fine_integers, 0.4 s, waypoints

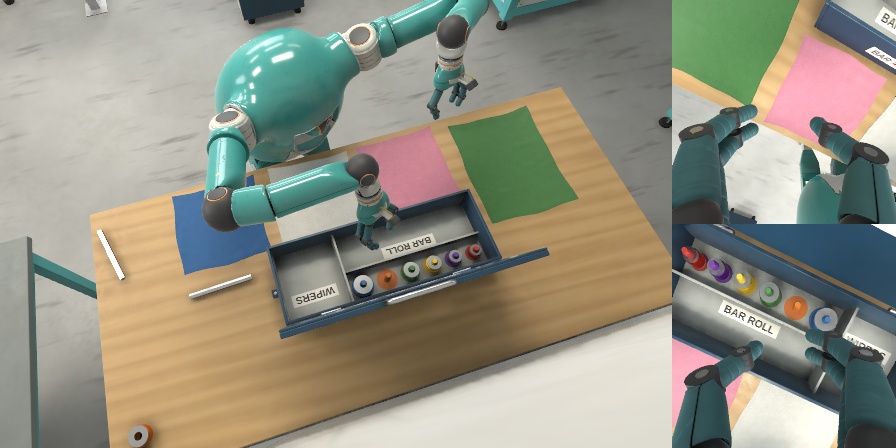R 550 -112 177, 33 2 -94, 8 -100 1, 46, tips 0 -32 145, 12 32 147, -12 32 147. L 401 268 214, 19 1 -98, 0 -100 -1, 58, tips 0 38 145, 12 -37 147, -12 -37 147. Base. Camera 788 -443 1180, -31 24 -92, 65 76 -2
54982,-11241,17653,-30878,-1228,-5331,4639,0,-3191,14500,1151,3158,14682,-1151,3158,14654,40125,26837,21356,-31153,25,-2945,5756,0,3787,14517,1151,-3686,14651,-1151,-3672,14674,0,0,0

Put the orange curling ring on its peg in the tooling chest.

54928,-11318,17677,-30862,-1228,-5348,4624,0,-3172,14502,1151,3184,14684,-1152,3174,14650,40022,26780,21417,-31138,20,-2961,5730,0,3757,14514,1151,-3651,14647,-1152,-3623,14674,-2124,-4709,54
